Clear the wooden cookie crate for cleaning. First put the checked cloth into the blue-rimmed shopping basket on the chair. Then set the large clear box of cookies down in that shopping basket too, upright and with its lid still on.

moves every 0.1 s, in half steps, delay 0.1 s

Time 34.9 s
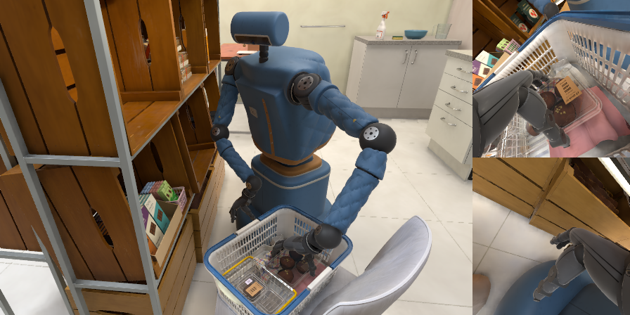C527 R502735531528596495411528537096t517487622i529606623m506607625r482607621e473639576 L546695427500600500569500428096t517518619i530384616m506387621r481385617e596586437

L501512501i502505502r498502501
Li502505502r498503501
Li502505502r498503501
Li502505502r498502501
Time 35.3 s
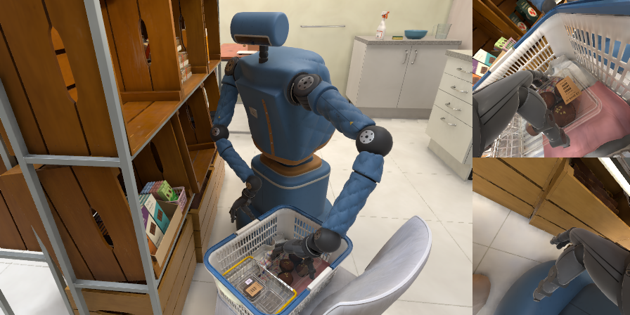C527 R502735531528596495411528537096t517487622i529606623m506607625r482607621e473639576 L546697427500600500569500428096t517518619i530383616m506387621r481384617e593588436

Li502505502r498502501
Li502504502r498502501
L499496501i502504502r498503501
Li502505502r498503501
Lt500487504i502505502r498502501
Li502505502r498502500
Li502505502r498502501
Li502505502r498502500
Lt500489503i502504501m500506501r498501500
Lt500495502i501502501m500502501r499500500
Lt500501500i500499500m500499500
Lt500501499i500499499m500499499r500499499
Lt500502499i500498498m500499498r500498499
Lt500502499i500498498m500498498r500497498
Lt500506499i501495497m500495497r499495496
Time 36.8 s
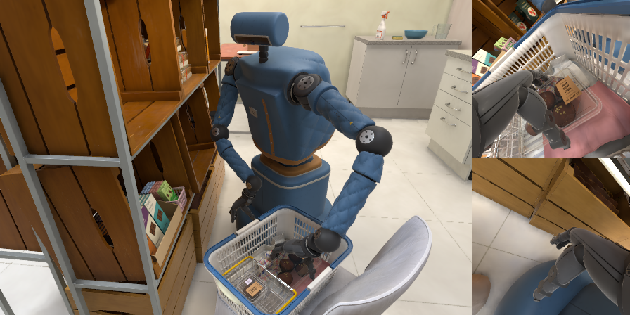C527 R502735531528596495411528537096t517487622i529606623m506607625r482607621e473639576 L546697427500600500569500428096t517520618i530382615m506385620r481383615e593588436

Lt500508496i501494496m500492494r499495496
Lt500508496i500496498
Lt500509494i500499500
Lt500505497i500502502
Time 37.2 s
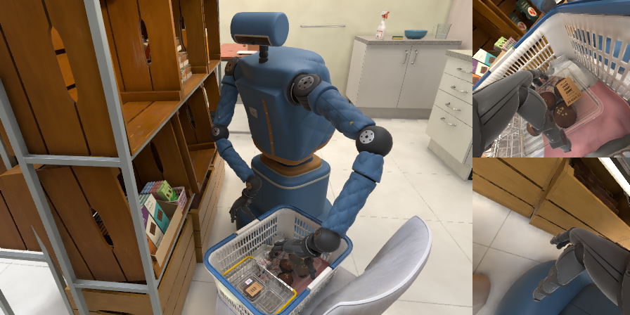C527 R502735531528596495411528537096t517487622i529606623m506607625r482607621e473639576 L546697427500600500569500428096t517525616i531376611m506377614r480377611e593588436

hold
hold
L500494500
L500492500
L500484503
